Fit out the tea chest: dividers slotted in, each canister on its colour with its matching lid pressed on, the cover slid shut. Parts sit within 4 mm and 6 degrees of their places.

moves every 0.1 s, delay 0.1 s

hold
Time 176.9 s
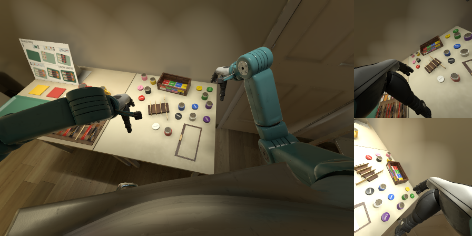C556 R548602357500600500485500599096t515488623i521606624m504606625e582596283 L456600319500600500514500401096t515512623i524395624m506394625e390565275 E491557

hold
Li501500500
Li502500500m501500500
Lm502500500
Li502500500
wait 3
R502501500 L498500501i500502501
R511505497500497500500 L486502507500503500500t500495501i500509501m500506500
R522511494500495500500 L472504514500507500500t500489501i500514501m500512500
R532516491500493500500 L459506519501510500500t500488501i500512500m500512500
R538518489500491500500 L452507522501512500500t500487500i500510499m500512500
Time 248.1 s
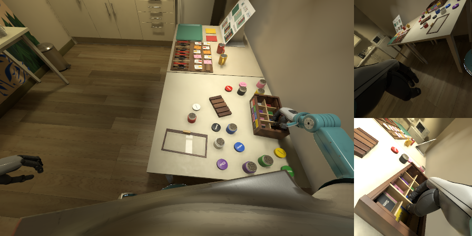C556 R630641334503600506522494597000t515538624i524553625m507552625e615587237 L374619272500600500447500415012t515467624i524440625m506439625e382564187 E491557

hold
hold
R500503500
R500507500
R500508500
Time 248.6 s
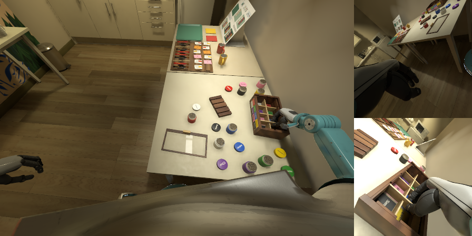C556 R631643334502600506522494597000t515538624i524553625m507552625e615587237 L374619272500600500447500415012t515467624i524440625m506439625e382564187 E491557

R500507500
hold
R500501500
hold
hold
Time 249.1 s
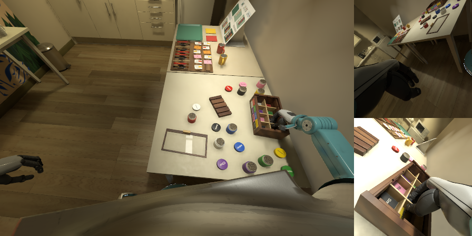C556 R631645334502600506522493597001t515537624i524553626m507553626e615588237 L374619272500600500447500415012t515467624i524440625m506439625e382564187 E491557

Rt501506498i499497499m499497498
Rt500501500i500499500m500499500
Rt500499500i500501500m500501500
Rt500498500i500502500m500502500
Rt500498500i500503500m500502500
Rt500497500i500503500m500503500
Rt500496500i500506500m500507500
Rt500498500m500506500
hold
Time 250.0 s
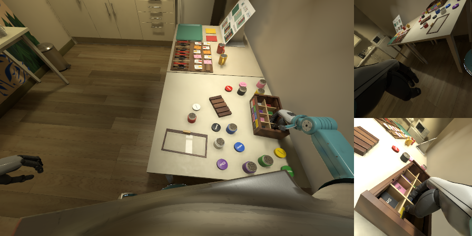C556 R631645334502600506522494597010t515533624i524558625m507559626e614588237 L374619272500600500447500415012t515467624i524440625m506439625e382564187 E491557

hold
R500495500
R500487500
R500478500
R500469500
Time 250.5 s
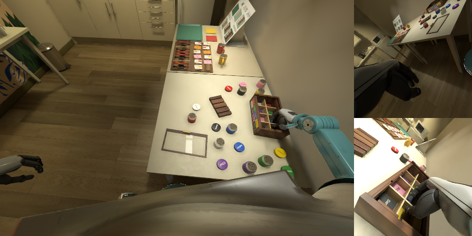C556 R631641334502600506522493597013t515533625i524561625m507561626e616586236 L374619272500600500447500415012t515467624i524440625m506439625e382564187 E491557

R500467500
R500472500
R500483500
hold
hold
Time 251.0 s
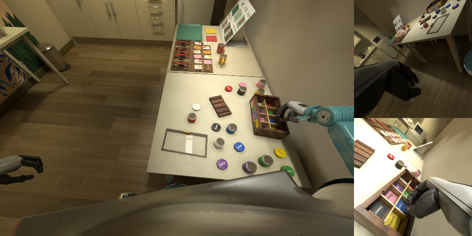C556 R631628334503600506522493597013t515533625i524561625m507561626e619583236 L374619272500600500447500415012t515467624i524440625m506439625e382564187 E491557

R500500500
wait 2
Rt500495501i500507502m499496497
Rt500482502i498521503m498486485
Rt500466501i496534501m498480466
Rt501462498i493536496m500487457
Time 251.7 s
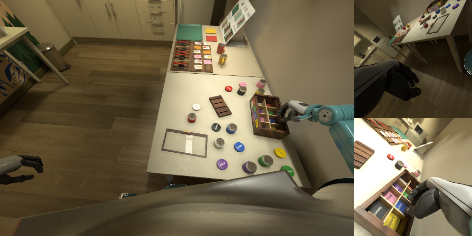C556 R631628334503600506522494597025t515523626i523574628m505552616e619582236 L374619272500600500447500415012t515467624i524440625m506439625e382564187 E491557

Rt500471496i493525495m501497465
Rm501502482
Rt500493498m501501494
hold
Rm500500499
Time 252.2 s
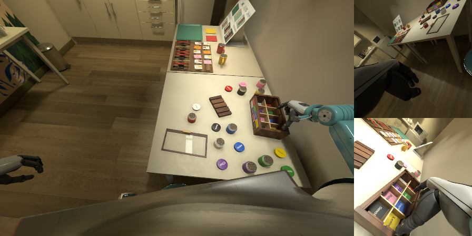C556 R631628334502600506522494597072t515488623i516605624m506544574e619582236 L374619272500600500447500415012t515467624i524440625m506439625e382564187 E491557

hold
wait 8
R482502506500494500500t500510502i499490502
R463504513499487500500t500515502i499485502
R450505518499483500500t500516501i500484501
R447506519499482500500t500512500i500489500
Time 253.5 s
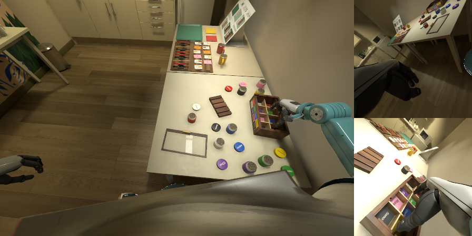C556 R618629339502600505507495600052t515501625i515591626m506544574e619583240 L374619272500600500447500415012t515467624i524440625m506439625e382564187 E491557

R446506519499482500500t500501500i500499500
R446506518499482501500t500508500i500492500m500500498e492508527
R445505519499481501500t500504500i500498500m501500500e489509529
R445506519499481501500t500510500i500493500m500500499
R445505519499481500500t500499500i500502500m500500501
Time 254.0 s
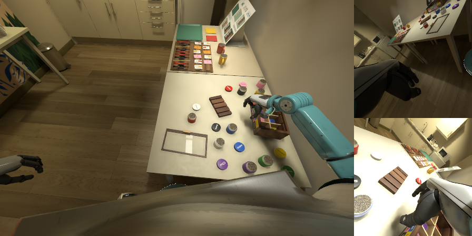C556 R590632349500600503474497596039t515510625i515584626m507544574e615586255 L374619272500600500447500415012t515467624i524440625m506439625e382564187 E491557

R446506519499482500500t500498500
R445506519499482501500
R445506519499482501500
R446505519500481500500
R446505519500481500500
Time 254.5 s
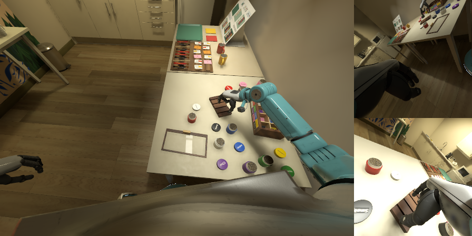C556 R561636359500600501444499583041t515508625i515585626m506544574e602590273 L374619272500600500447500415012t515467624i524440625m506439625e382564187 E491557

R445505519499482500500
R445506519499482500500
R449505518500483499500
R456504515500485499500
R473502509500491500500
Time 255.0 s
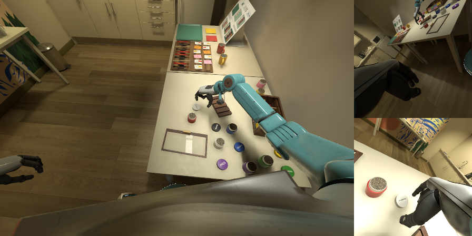C556 R535638369501600500421501561041t515508625i515585626m506544574e583589291 L374619272500600500447500415012t515467624i524440625m506439625e382564187 E491557

R490501503
hold
hold
hold
R500514501
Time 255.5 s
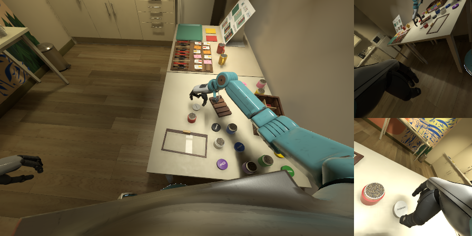C556 R532639370500600500419500559041t515508625i515585626m506544574e581588292 L374619272500600500447500415012t515467624i524440625m506439625e382564187 E491557

R501527501
R500532500
R500526499
R500515499
hold
